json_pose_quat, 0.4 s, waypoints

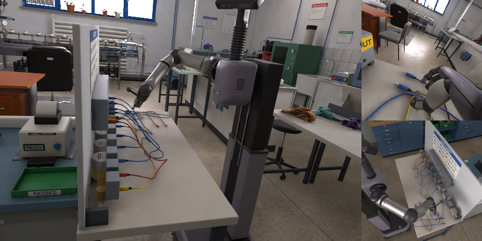R 493 -367 889, 41 -14 -90, -32 -95 0, 12, tips 14 22 90, 14 57 92, 5 36 62, -9 34 56. Base. Camera 643 1133 1352, -28 -90 -32, -96 26 10
{"arm": {"position": [0.493, -0.367, 0.889], "rotation": [0.039, 0.961, -0.158, 0.222], "gripper": 0.012, "thumb": [0.014, 0.022, 0.090], "index": [0.014, 0.057, 0.092], "middle": [0.005, 0.036, 0.062], "ring": [-0.009, 0.034, 0.056]}, "base": [0.000, 0.000, 0.000]}

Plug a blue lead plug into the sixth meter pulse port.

{"arm": {"position": [0.487, -0.403, 0.897], "rotation": [0.021, 0.963, -0.074, 0.259], "thumb": [0.014, 0.022, 0.091]}}
